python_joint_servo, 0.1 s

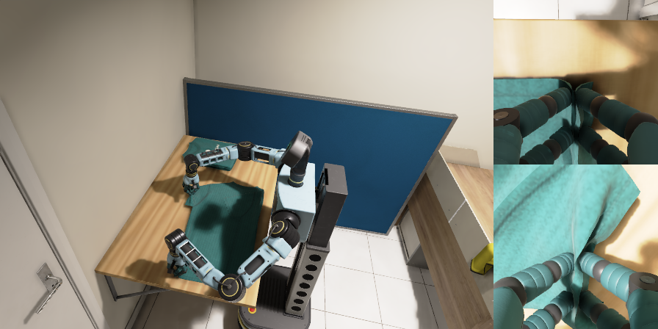R joints 77 28 -80 65 73 -87 4, 598 -193 52, 7 -6 -100, 84 54 2, 0, tips 19 -6 131, 19 9 132, -19 8 132, -19 -8 132. L joints 49 49 -51 93 -116 96 32, 502 282 24, 1 0 -100, 100 -2 1, 0, tips 18 7 132, 19 -10 131, -19 -8 132, -19 9 132. Torso joints 632. Base. Camera 166 992 1259, 8 -78 -62, -98 -17 8
right.servo_j([1.340, 0.484, -1.395, 1.137, 1.267, -1.524, 0.077])
right.gripper.move(0.000)
right.move_thumb(0.019, -0.006, 0.131)
right.move_index(0.019, 0.009, 0.132)
right.move_middle(-0.019, 0.008, 0.132)
right.move_ring(-0.019, -0.008, 0.132)
left.servo_j([0.851, 0.851, -0.886, 1.620, -2.023, 1.675, 0.567])
left.gripper.move(0.000)
left.move_thumb(0.018, 0.007, 0.132)
left.move_index(0.019, -0.010, 0.131)
left.move_middle(-0.019, -0.008, 0.132)
left.move_ring(-0.019, 0.009, 0.132)
torso.move(0.632)
base.move(0.000, 0.000, 0.000)

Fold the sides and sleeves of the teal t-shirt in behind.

right.servo_j([1.367, 0.539, -1.396, 1.284, 1.240, -1.575, 0.189])
right.move_thumb(0.019, 0.024, 0.110)
right.move_index(0.019, -0.035, 0.095)
right.move_middle(-0.019, -0.036, 0.094)
right.move_ring(-0.019, 0.034, 0.096)
left.servo_j([0.846, 0.872, -0.879, 1.659, -2.022, 1.678, 0.583])
left.move_thumb(0.018, -0.025, 0.109)
left.move_index(0.019, 0.032, 0.097)
left.move_middle(-0.019, 0.033, 0.096)
left.move_ring(-0.019, -0.034, 0.096)
